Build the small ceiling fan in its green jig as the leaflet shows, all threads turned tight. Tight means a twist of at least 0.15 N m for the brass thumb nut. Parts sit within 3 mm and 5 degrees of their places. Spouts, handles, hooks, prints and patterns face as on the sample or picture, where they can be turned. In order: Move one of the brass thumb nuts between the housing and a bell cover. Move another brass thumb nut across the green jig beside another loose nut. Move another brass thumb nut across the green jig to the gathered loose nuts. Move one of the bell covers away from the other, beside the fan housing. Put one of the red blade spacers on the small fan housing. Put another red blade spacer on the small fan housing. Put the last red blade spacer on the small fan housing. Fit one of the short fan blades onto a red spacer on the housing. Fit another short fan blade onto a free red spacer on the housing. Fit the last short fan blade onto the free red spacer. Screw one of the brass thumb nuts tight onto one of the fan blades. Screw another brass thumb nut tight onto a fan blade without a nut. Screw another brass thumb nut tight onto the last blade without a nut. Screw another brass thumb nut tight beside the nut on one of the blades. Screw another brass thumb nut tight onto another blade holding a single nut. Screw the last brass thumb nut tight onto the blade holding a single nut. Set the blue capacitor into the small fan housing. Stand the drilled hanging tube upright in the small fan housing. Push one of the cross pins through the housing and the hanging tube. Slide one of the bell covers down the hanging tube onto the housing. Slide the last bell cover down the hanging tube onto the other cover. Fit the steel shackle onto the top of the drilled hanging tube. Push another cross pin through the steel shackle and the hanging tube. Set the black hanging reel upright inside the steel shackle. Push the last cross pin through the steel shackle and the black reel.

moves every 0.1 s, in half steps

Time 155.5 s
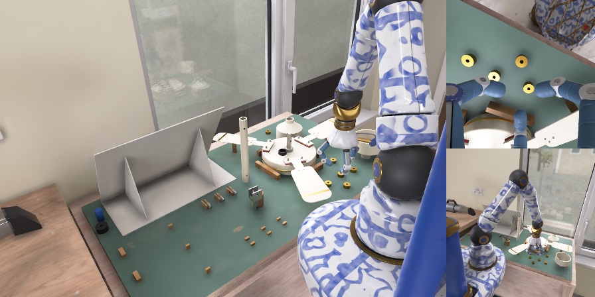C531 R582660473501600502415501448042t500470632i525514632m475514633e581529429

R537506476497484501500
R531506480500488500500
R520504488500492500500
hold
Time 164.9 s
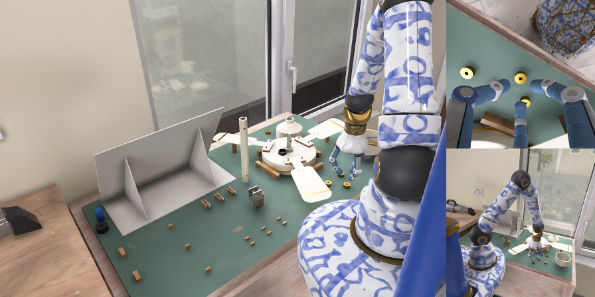C531 R587663469500600501419501442032t500475647i520512646m479512646e586529429

R500518500
hold
hold
hold
R503512499498500499500
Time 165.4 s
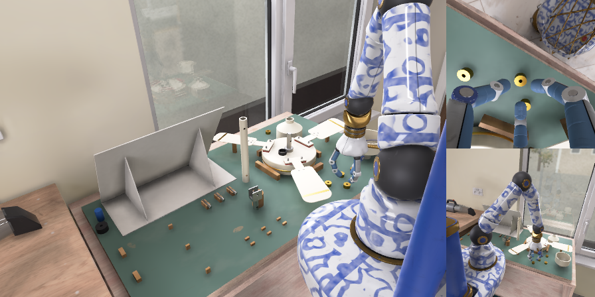C531 R587665469500600501419501442033t500475647i521512646m479512647e586530430

R503526499
R502532501
R500532500
R501528498
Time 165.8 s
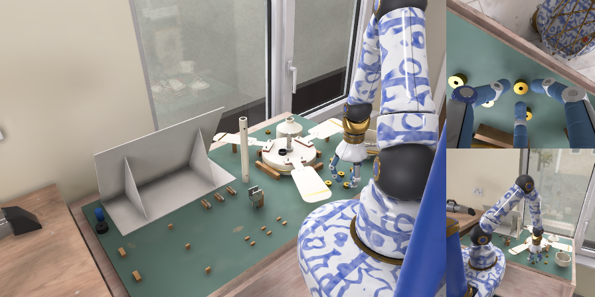C531 R587671469500600500419500442033t500475647i521512646m479512647e586534435

R500520500
R500510500
hold
hold
Rt500506500i496498501m505497500
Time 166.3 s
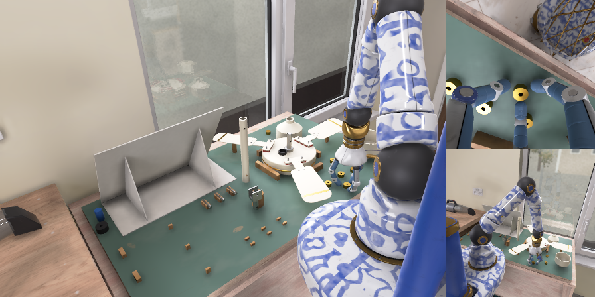C531 R587674469500600500419500442033t500475647i521512646m479512647e587536437

Rt500511500i491495501m509495500
Rt500503499i497498499m504498499
Rt500506497i491495496m509495496
Rt500509495i488493493m513492493
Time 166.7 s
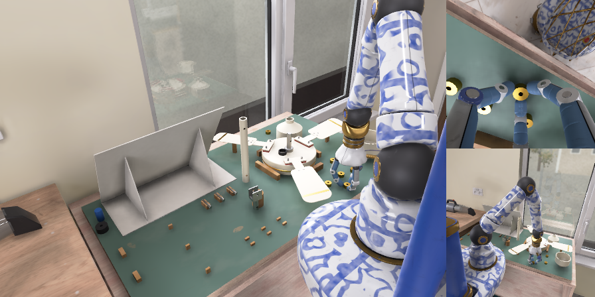C531 R587674469500600500419500442020t500482646i515509646m485509646e586536437

Rt500507498i493496497m508495497
Ri493496497m508495497
Rt500507498i492495497m508495496
Ri492495496m509495495
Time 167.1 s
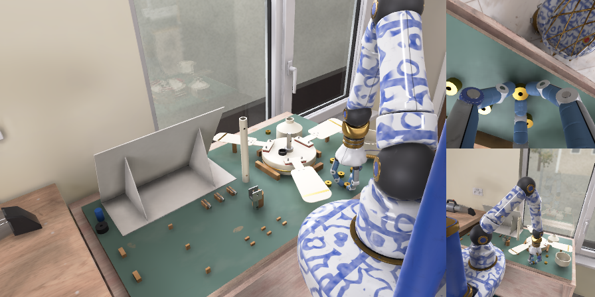C531 R587674469500600500419500442017t500483646i514508645m487508646e586536437

Ri491495496
Rt500508496
R500490500i491494495m509494495
R500474500
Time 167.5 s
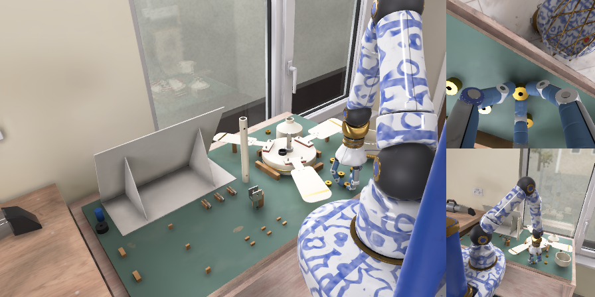C531 R587674469500600500419500442016t500484646i514508646m487508646e586536437

R494462510i490494495m510494495e487478478
R485456533
R472456560t500509496
R467458579i489493494m511493494
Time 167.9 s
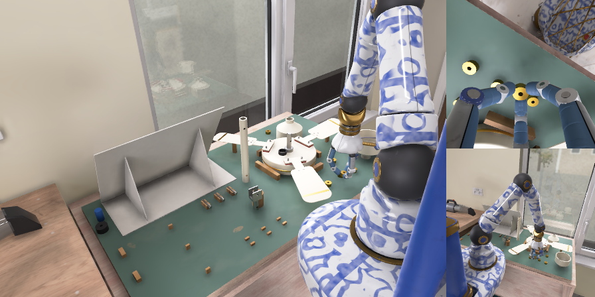C531 R584664476500600500419501442016t500484646i514508646m487508646e583532433

R461462588
R459464594
R460468592t500510496i488493494m512492494
R460470592
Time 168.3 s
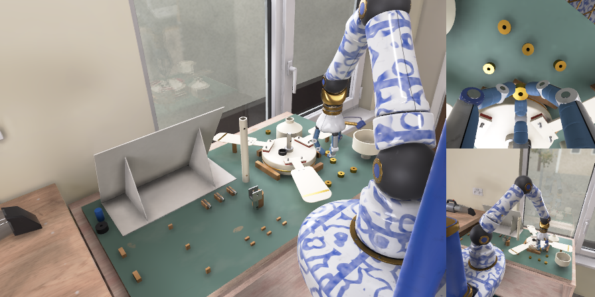C531 R577657493501600500419500442016t500484646i514508646m487508646e579536438

R462474586
R466480577
R470486566
R474494554
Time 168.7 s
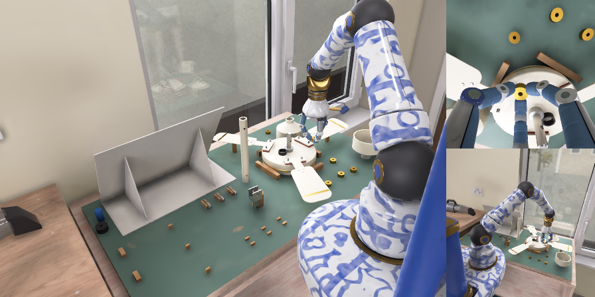C531 R569652510501600500419500442016t500484646i514508646m487508646e576544445

R483504538
R492516520
R497516507
R500508500
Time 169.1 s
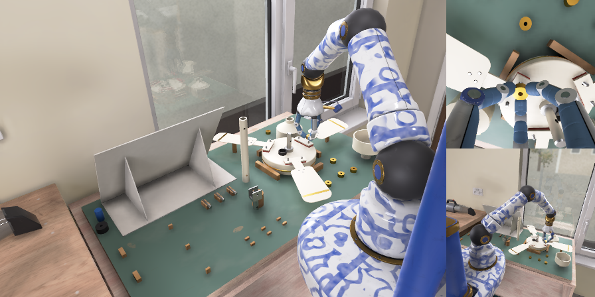C531 R566654517500600500419500442016t500484646i514508646m487508646e575549449

R501502498
hold
R500500500
Rt500510495i489492494m512493493
R500500500
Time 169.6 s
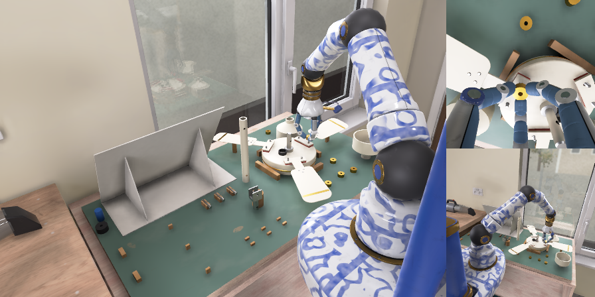C531 R566654517500600500419500442016t500484646i514508646m487508646e575549449

R500504500
R500508500
R500510500
R500510500
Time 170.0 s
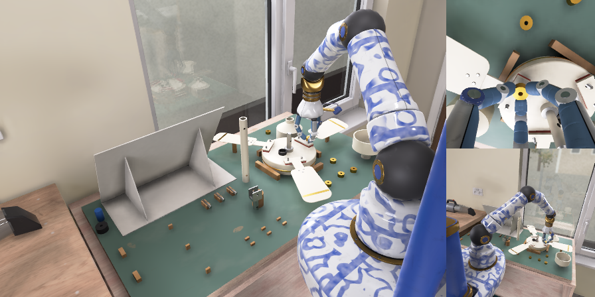C531 R566656518500600500419500442016t500484646i514508646m487508646e575550449

R500510500
R500512500
R500508500
R500498500
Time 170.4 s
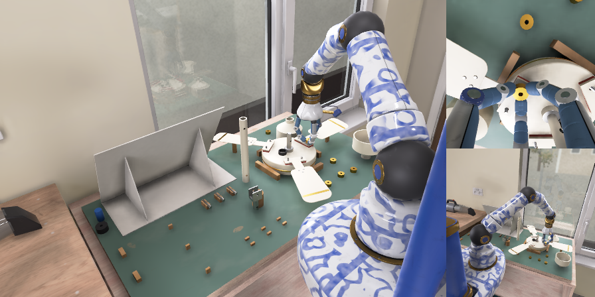C531 R566658518500600500419501442016t500484646i514508646m487508646e575551450

hold
hold
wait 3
R503500499501546498500
R503500499501590498500t500514493i484490490m516489490
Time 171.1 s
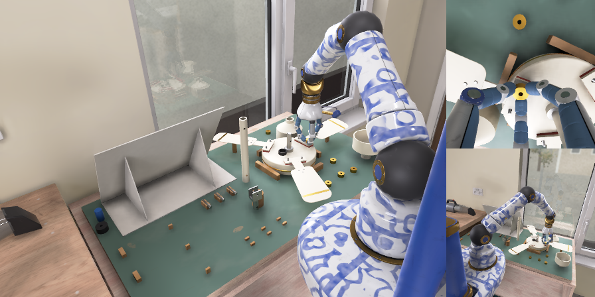C531 R566658518501600501408501461016t500484646i514508646m487508646e573551450

R501500498500606500500t500515492i482489489m517488489
R501500498500608500500
R500498500500610500500m518488488
R500498500501608498500
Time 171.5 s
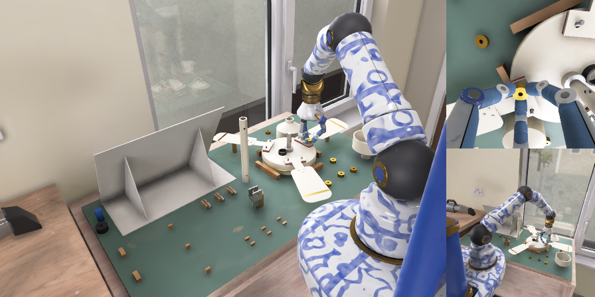C531 R566658518501600500408500539015t500484646i513508646m487508646e567551449

R500498500501608498500
R501498498500608500500
R500500500500608500500
R500500500501610498500
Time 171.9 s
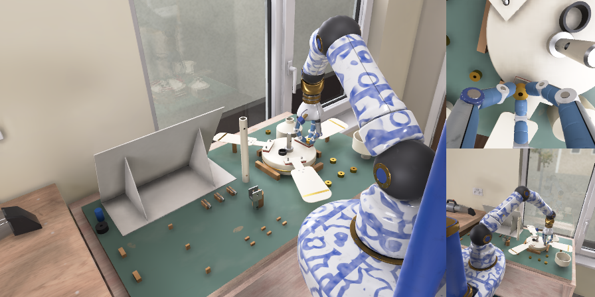C531 R566658518501600500454500589015t500484646i513508646m487508646e561552449

R500498500501610498500
R500498500503608499500e465508495
R500498500503608499500
R498498499500608500500
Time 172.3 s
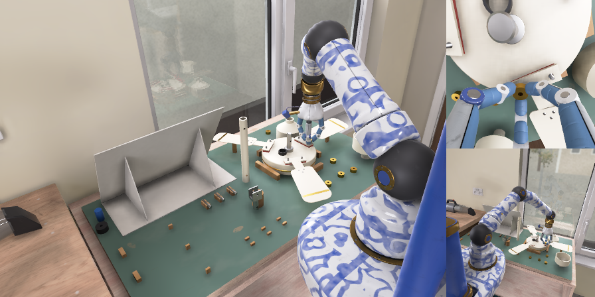C531 R566658517501600500542499591015t500484646i513508646m487508646e554554448

R498500499500608500500
R500498500503608499500
R500498500503608499500
R500500500500608500500
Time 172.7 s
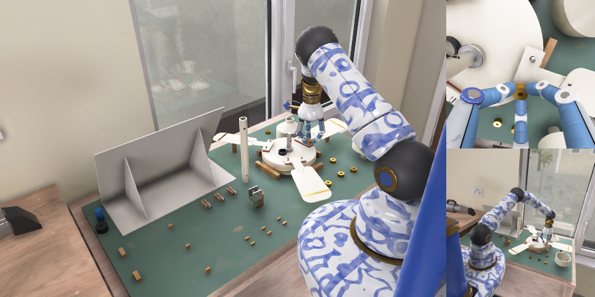C531 R566658517501600501590499543015t500484646i513508645m487508646e549556448

R499498502500610500500
R499498502501610498500e467522498
R500498500501608498500
R500498500501610498500
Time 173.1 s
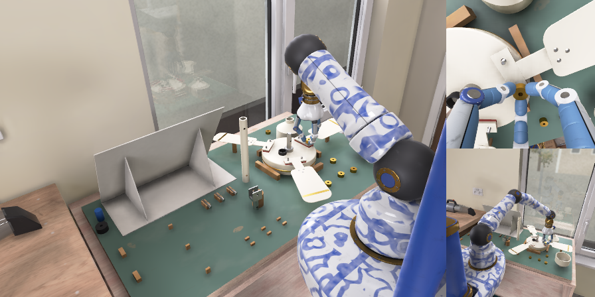C531 R566658517501600500593499464015t500484646i513508646m487508646e543560447

R499498502503608499500
R499498502501608498500t500512495i488491493m513490492
R502498501500608500500t500504499i496497498m505497498
R502500501500602500500t500499500i500500499m499500500
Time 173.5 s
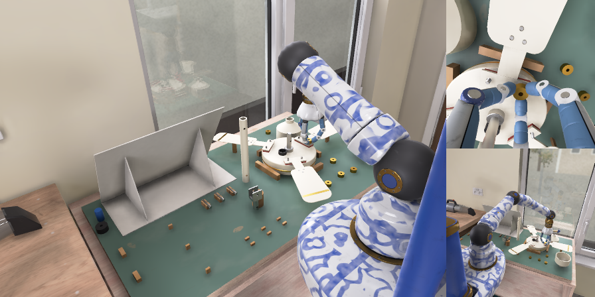C531 R566658517500600500530500405017t500484646i514509646m486509646e539564447

R502500501501564498500t500498500i501500500m499500500
R500500500501524498500t500498499i501501499m499500499
Rt500498500i501501500m499500500
Rt500498500i501501500m499500500
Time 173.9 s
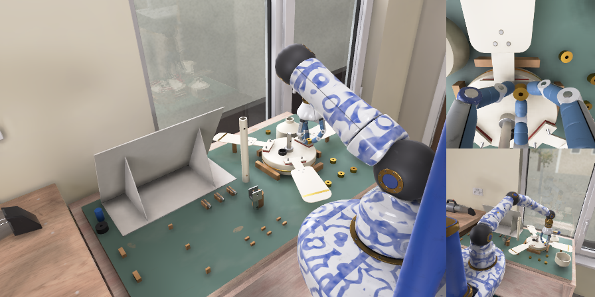C531 R566658517501600501511500401021t500481646i516510646m484510646e537565447

R502500501500492500500t500499500m499500499
R502500501500454500500m499500499e506496502
R500500500500412500500
R501498498497392501500
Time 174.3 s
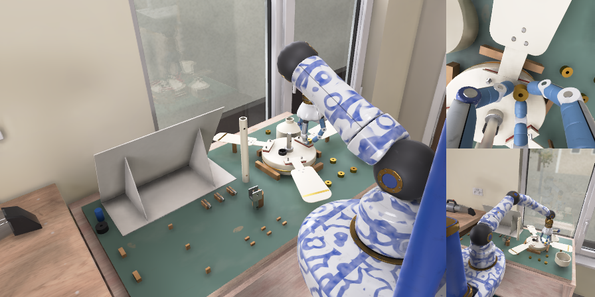C531 R566658517501600501552500414022t500481646i516510646m484510646e538564447

R501498498497386501500i501500500m499501500
R500500500500388500500t500499500
R500500500500388500500i502500501m499501501e519484501
R500498500499386502500t500498501m499500501
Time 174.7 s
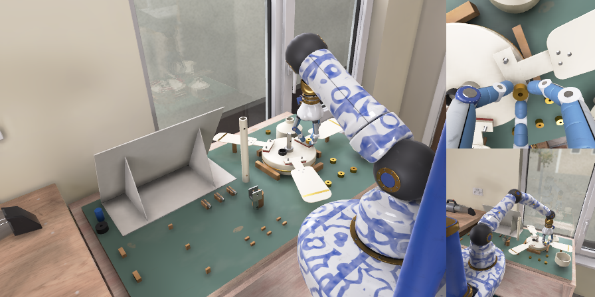C531 R566658517501600501596499470024t500480646i517510646m483511646e543560447

R500498500499388502500m499500501
R500500500500390500500i501501500
R500500500498390499500
R500498500498386499500
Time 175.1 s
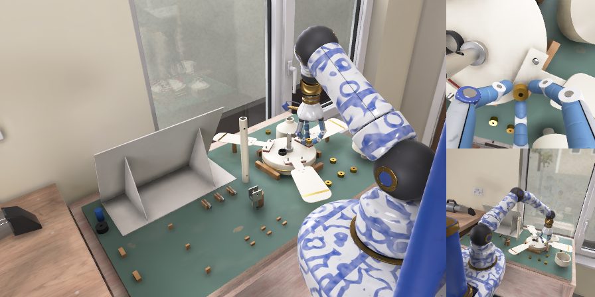C531 R566658517501600500581499559027t500479647i518511647m482511647e549556448

R500498500499386502500
R501500498499388502500
R501500498497388501500e525492503
R500498500498388499500
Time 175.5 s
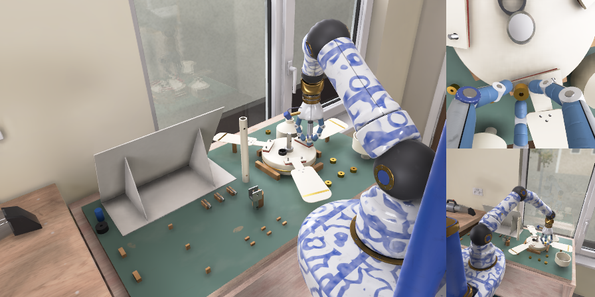C531 R566658517501600500511500599027t500478647i519511647m482511647e555553448

R500500500500390500500
R500500500499388502500
R500498500499390502500
R500498500499388502500
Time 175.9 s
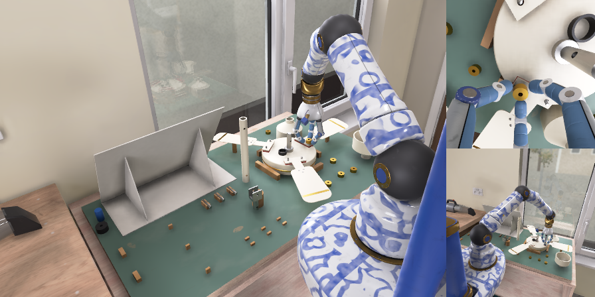C531 R566657517501600501435500576027t500478647i519511647m482511647e562551449

R500500500498388499500
R502500501498388499500
R500500500499388502500
R500500500499388502500
